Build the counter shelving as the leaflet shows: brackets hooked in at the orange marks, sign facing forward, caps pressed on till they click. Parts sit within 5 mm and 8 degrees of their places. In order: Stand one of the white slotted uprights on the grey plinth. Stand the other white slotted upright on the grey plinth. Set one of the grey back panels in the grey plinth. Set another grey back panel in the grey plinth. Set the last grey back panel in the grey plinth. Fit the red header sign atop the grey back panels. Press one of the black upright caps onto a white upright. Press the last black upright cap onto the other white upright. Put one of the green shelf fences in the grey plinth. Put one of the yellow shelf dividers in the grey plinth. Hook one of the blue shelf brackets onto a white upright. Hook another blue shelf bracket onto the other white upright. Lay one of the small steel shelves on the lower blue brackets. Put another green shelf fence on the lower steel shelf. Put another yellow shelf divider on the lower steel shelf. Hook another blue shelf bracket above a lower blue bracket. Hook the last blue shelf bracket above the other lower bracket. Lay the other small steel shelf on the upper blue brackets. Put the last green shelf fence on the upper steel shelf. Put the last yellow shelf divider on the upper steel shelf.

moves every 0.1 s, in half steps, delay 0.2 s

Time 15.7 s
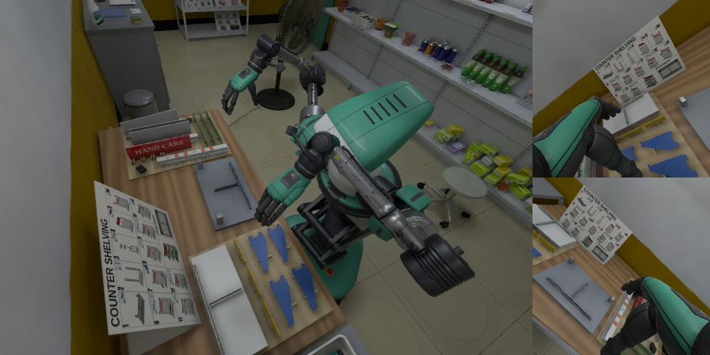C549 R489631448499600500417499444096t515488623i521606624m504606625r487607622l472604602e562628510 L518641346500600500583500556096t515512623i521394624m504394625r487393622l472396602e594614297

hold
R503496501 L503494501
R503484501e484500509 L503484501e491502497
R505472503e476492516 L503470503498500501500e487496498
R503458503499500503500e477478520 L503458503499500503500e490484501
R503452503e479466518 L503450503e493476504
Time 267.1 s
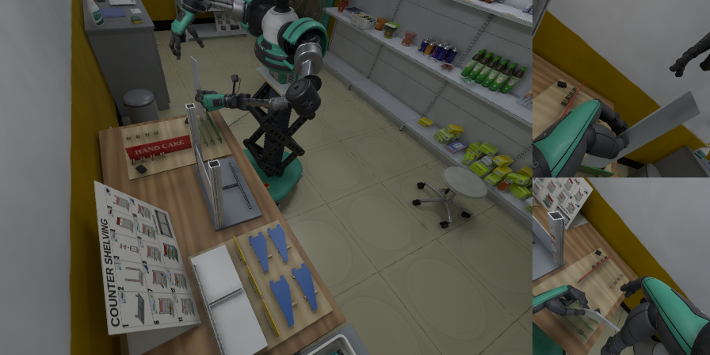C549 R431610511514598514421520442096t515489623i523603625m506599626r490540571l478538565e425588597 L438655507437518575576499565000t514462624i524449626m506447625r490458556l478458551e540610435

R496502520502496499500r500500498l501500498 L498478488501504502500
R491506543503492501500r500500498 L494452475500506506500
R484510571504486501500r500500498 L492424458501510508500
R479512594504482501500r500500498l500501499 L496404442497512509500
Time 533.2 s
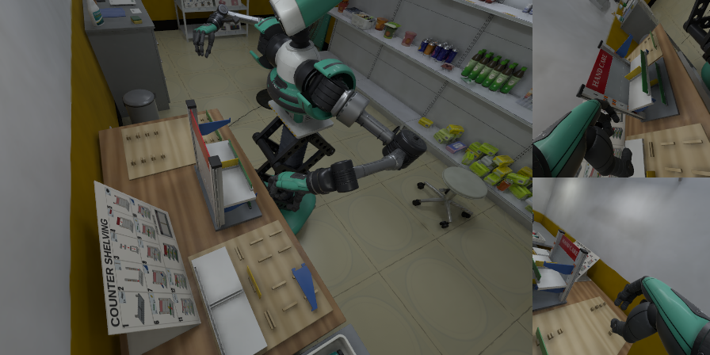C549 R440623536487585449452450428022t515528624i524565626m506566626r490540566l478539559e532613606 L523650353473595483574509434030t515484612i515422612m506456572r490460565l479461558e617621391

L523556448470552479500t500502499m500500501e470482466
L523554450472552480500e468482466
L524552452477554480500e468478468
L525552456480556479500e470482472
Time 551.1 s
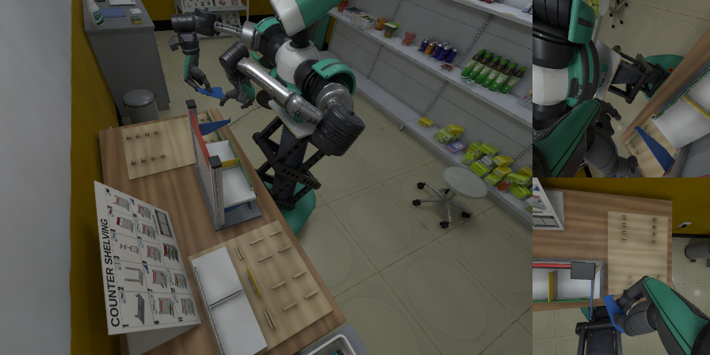C549 R456624461568571484429570508000t515539624i523551625m506552625r490542556l478542551e441596549 L482623436448580529420466450047t516496623i515411624m506456574r490460566l479461560e552590365

R540488444479444526500e499488454 L532498451531448485500
R541494446480444528500 L533500453532448483500
R539498447480446530500 L533500453532448483500
R539496447482446529500 L530500452530448484500
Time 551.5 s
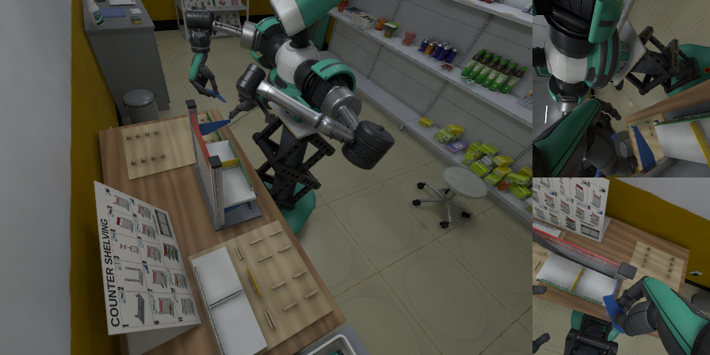C549 R464620449557582498422554469000t515539624i523551625m506552625r490542556l478542551e441593539 L489623425446580526443489419047t516496623i515411624m506456574r490460566l479461560e573598364

R539498447482446529500 L532500451530446484500
R540498449484446528500 L533498453532446483500
R539498451485446530500 L533498453533448485500
R539498451485446530500 L532498451531448485500e576528551
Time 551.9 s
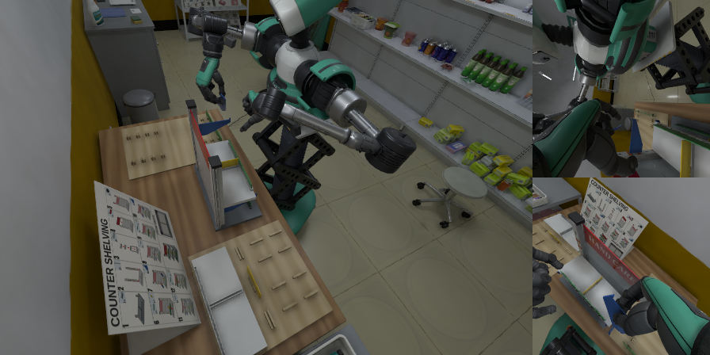C549 R471620438538592506432532434000t515539624i523551625m506552625r490542556l478542551e441591529 L495623415446581524477514404047t516496623i515411624m506456574r490460566l479461560e592605370

R539500451485444530500e509492463 L532500451530448484500e572528552
R539500451485446532500e509490465 L530500452530448484500e567522556
R539500453484446533500e510492467 L530498452530448484500e561516558
R540508455485446532500e508500468 L532500451530446484500e558516561
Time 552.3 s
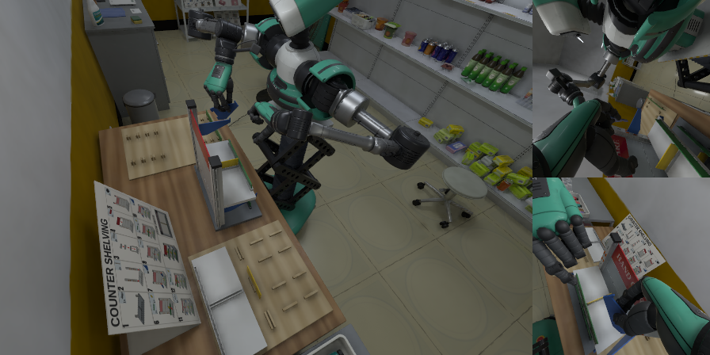C549 R478620428514599507458512410000t515539624i523551625m506552625r490542556l478542551e442591521 L502623405447582522516536408047t516496623i515411624m506456574r490460566l479461560e608610380

R538516456485446532500 L532498451530446484500
R535522454486448534500 L532500451530448484500
R536532456486448534500 L532500451532448483500
R536538456486446534500 L532500451532446483500
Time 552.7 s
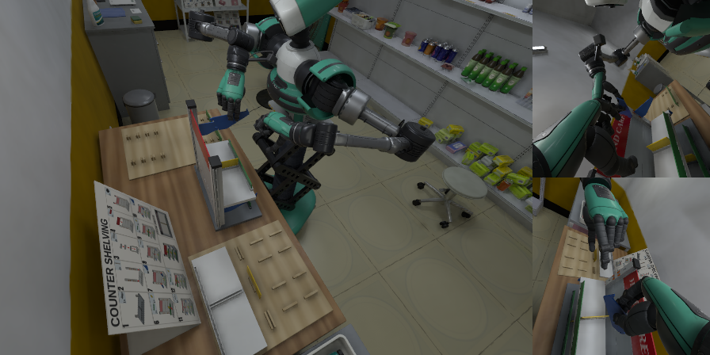C549 R485621418489599498494497400000t515539624i523551625m506552625r490542556l478542551e445590513 L508623395448583520553550431047t516496623i515411624m506456574r490460566l479461560e620613392

R530558465489454529500 L531498454531448485500e529486556
R520584478492470520500 L528498457527452487500e525484551
R509592491494484508500 L523498463523460488500e517482539
R504578499499494503500 L518500473518470490500e512480530
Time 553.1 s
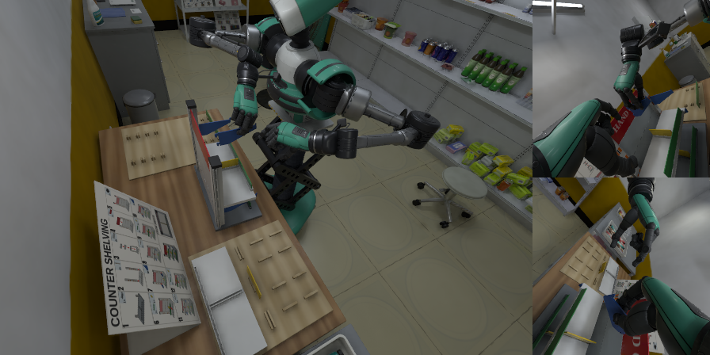C549 R492629409469593482531492405000t515539624i523551625m506552625r490542556l478542551e446593507 L515623385451585521578553468047t516496623i515411624m506456574r490460566l479461560e628610404

R500546500 L509500484511480494500e509490520
R501520502 L504500492e503494508
hold
hold
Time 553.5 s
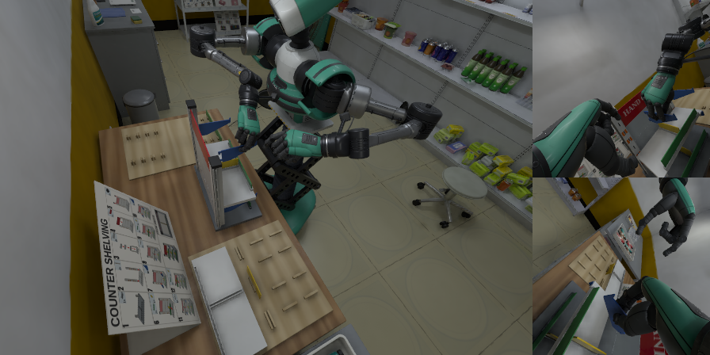C549 R493644407467592478538491408000t515539624i523551625m506552625r490542556l478542551e446600506 L519623379452585521586550494047t516496623i515411624m506456574r490460566l479461560e631607411

hold
hold
L501498502
R498498501 L501498502
hold
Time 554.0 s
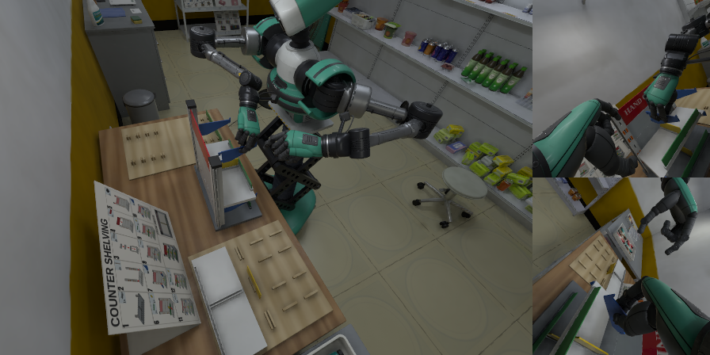C549 R493645407467592478537491408000t515539624i523551625m506552625r490542556l478542551e446600506 L519623379452585521586550494047t516496623i515411624m506456574r490460566l479461560e631607411

L499500503
hold
hold
hold
B500506500
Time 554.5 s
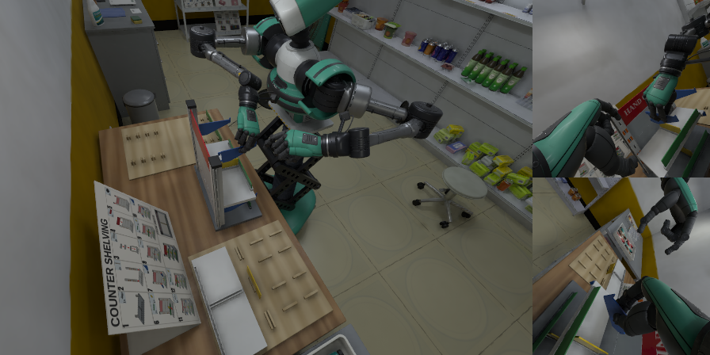C549 R493645407467592478537491408000t515539624i523551625m506552625r490542556l478542551e446600506 L519623379452585521586550494047t516496623i515411624m506456574r490460566l479461560e631607411

B500518500
B499530500
L506504487 B499539500
B499543500
B500542500
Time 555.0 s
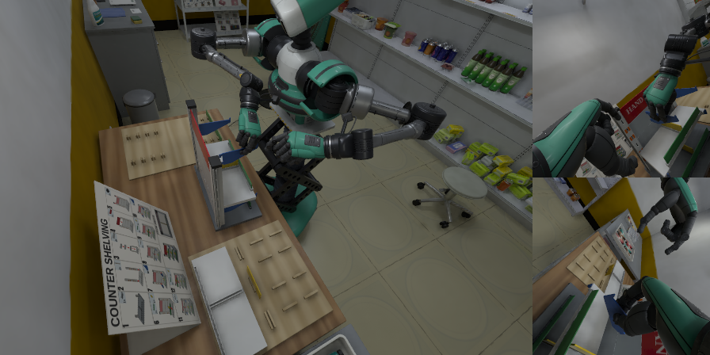C549 R495644403467592477537491408000t515539624i523551625m506552625r490542556l478542551e449600501 L521623375452585520586550494047t516496623i515411624m506456574r490460566l479461560e634607406

B499535500
B500525500
B500512500
Rt501518493r500501500
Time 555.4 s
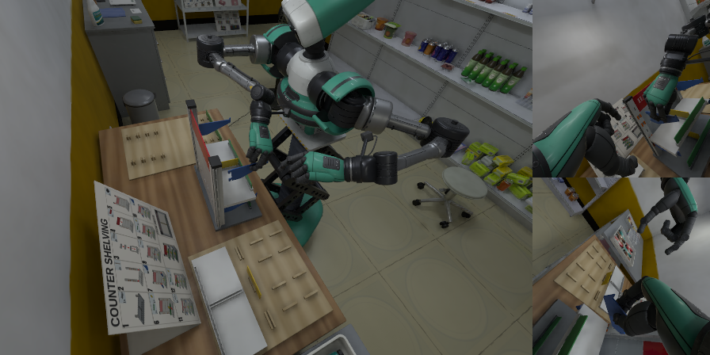C549 R504645386467592478537492408000t515539624i523551625m506552625r490542556l478542551e456600486 L530624358451585521586551495047t516496623i515411624m506456574r490460566l479461560e641607391

hold
hold
hold
hold
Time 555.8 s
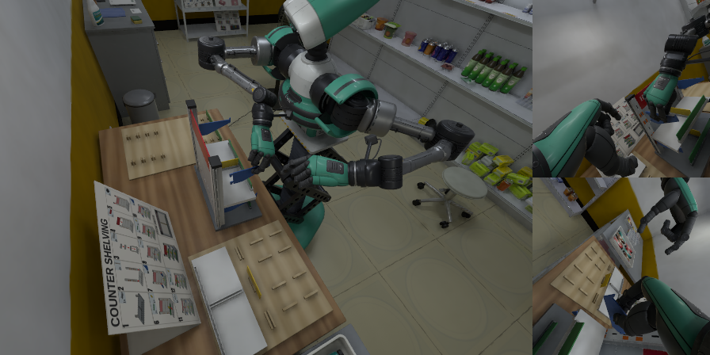C549 R504645385467592478537491408000t515539624i523551625m506552625r490543556l478542551e457600483 L530623356452585521586550494047t516496623i515411624m506456574r490460566l479461560e643607388

R489508491
R476516485
R471520482
R476516485
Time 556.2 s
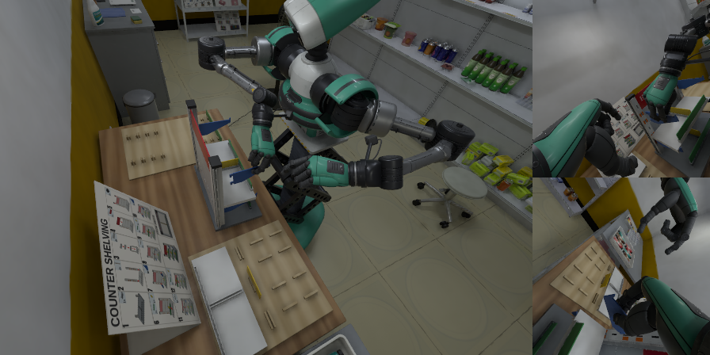C549 R504645384467592478537491408000t515539624i523551625m506552625r490543556l478542551e457601483 L531623356452585521586550494047t516496623i515411624m506456574r490460566l479461560e643607388

R486508490
hold
hold
R501500502
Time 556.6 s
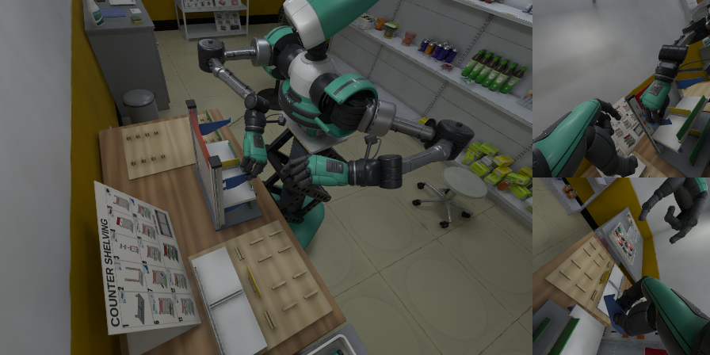C549 R499649380467592478537491408000t515539624i523551625m506552625r490543556l478542551e457603483 L530623356452585521586550494047t516496623i515411624m506456574r490460566l479461560e643607388

R501500502498500501500
R503496501494500502500
R507490502490498501500
hold
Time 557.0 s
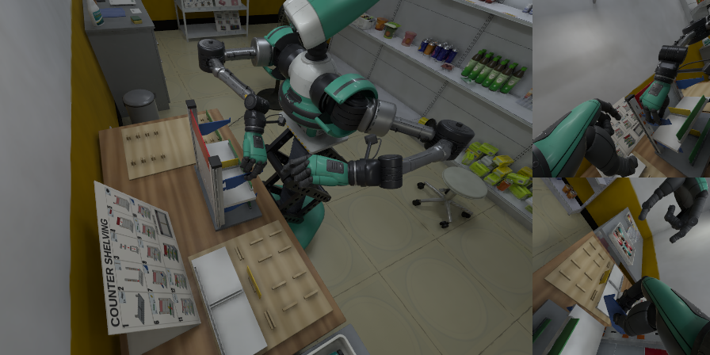C549 R499649381467592478537491408000t515539624i523551625m506552625r490543556l478542551e457603483 L531623356452585521586550494047t516496623i515411624m506456574r490460566l479461560e643607388

hold
hold
hold
hold
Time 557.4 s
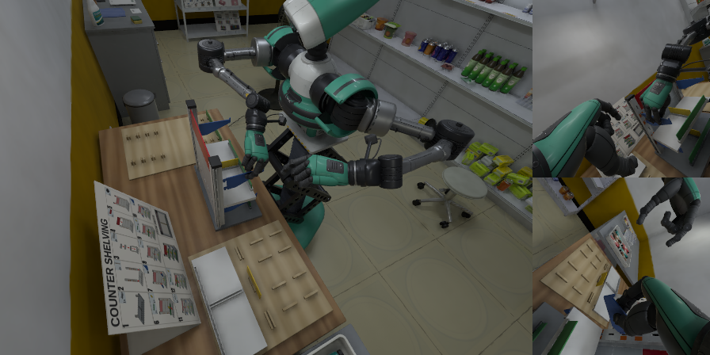C549 R500648381467590473538487408000t515539624i523551625m506552625r490543556l478542551e457604485 L530623356452585521586550494047t516496623i515411624m506456574r490460566l479461560e643607388

hold
R500500500
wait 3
R499498498
R497496499
R495496497
R493498498
R491500499
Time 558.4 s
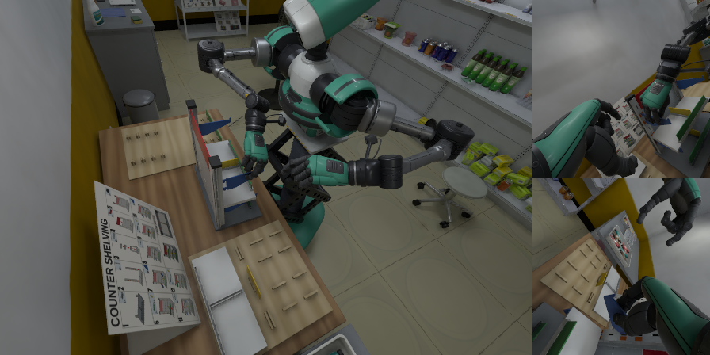C549 R499648380467591473538487408000t515539624i523551625m506552625r490543556l478542551e457604484 L530623356452585521586550494047t516496623i515411624m506456574r490460566l479461560e643607388

R491500499
R493498498
R497498499
hold
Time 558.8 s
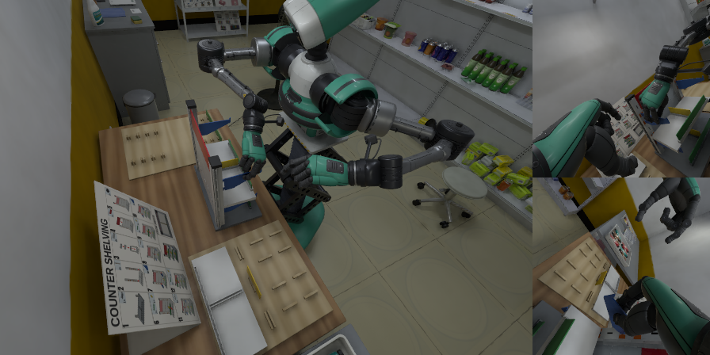C549 R498648380467591473538487408000t515539624i523551625m506552625r490543556l478542551e457604485 L530623356452585521586550494047t516496623i515411624m506456574r490460566l479461560e643607388

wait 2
R497498499
R495498497
R493498498
hold
R498500501
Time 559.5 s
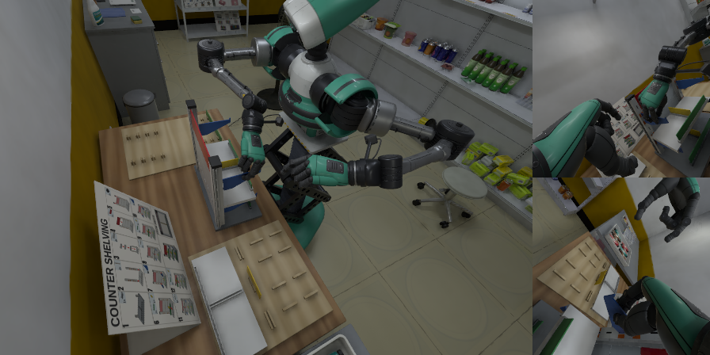C549 R497647379467590473538487408000t515539624i523551625m506552625r490543556l478542551e457604485 L530623356452585521586550494047t516496623i515411624m506456574r490460566l479461560e643607388

hold
R500502500
R500504500501500497500
R500504500
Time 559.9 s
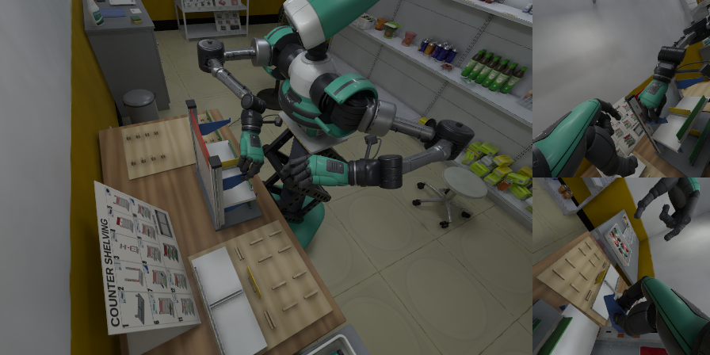C549 R497648379467590473538487408000t515539624i523551625m506552625r490543556l478542551e457604485 L530623356452585521586550494047t516496623i515411624m506456574r490460566l479461560e643607388

R498504501
R498504501501502497500
hold
R499502498501500497500
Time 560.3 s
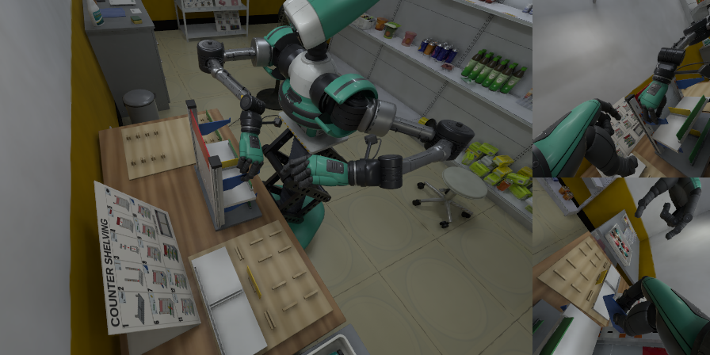C549 R496649379468591474538487408000t515539624i523551625m506552625r490543556l478542551e457605485 L530623356452585521586550494047t516496623i515411624m506456574r490460566l479461560e643607388

R499502498
R500502500501500497500
R498502501501500497500
hold
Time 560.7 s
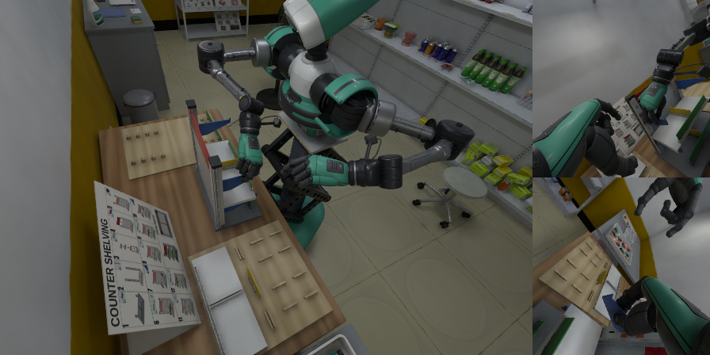C549 R496649379469592475537487408000t515539624i523551625m506552625r490543556l478542551e457605485 L531623356452585521586550494047t516496623i515411624m506456574r490460566l479461560e643607388

R500500500499500498500
hold
hold
hold
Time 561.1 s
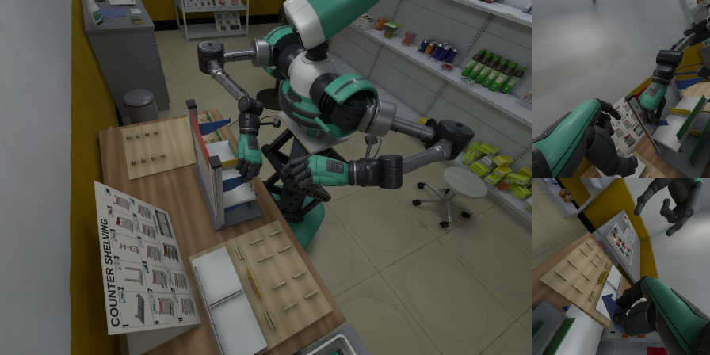C549 R496650379471592475537487408000t515539624i523551625m506552625r490543556l478542551e457606485 L531623356452585521586550494047t516496623i515411624m506456574r490460566l479461560e643607388

Rt501511497i499495498m500495498
Rt500501500i500499500m500499500
Rt500499500i500501500m500501500
Rt500499500i500502500m500502500
Rt500499499i500502499m500502499
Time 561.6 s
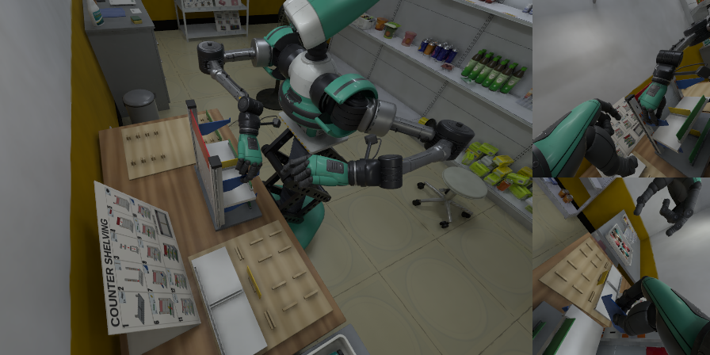C549 R496650379471592475537487408000t515537625i524552626m506553626r490543556l478542551e456606485 L531623356452585521586550494047t516496623i515411624m506456574r490460566l479461560e643607388

Rt500498500i500503500m500503500
Rt500493500i500510500m500509500r500499502l500499502
Rt500491500i500511500m500510500r500500504l500499503
Rt500494500i500509500r500499504
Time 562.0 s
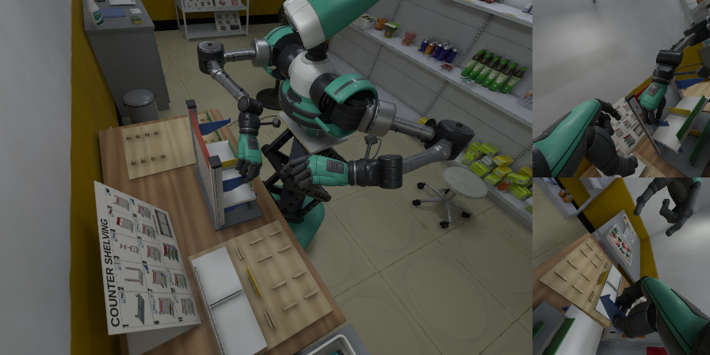C549 R496650379471592475537487408005t515535624i524555625m506556625r490543556l478542551e456606485 L530623356452585521586550494047t516496623i515411624m506456574r490460566l479461560e643607388

Rr500497504l501498505
Rr500498504
Rr500499505l500499504
Rl500500502
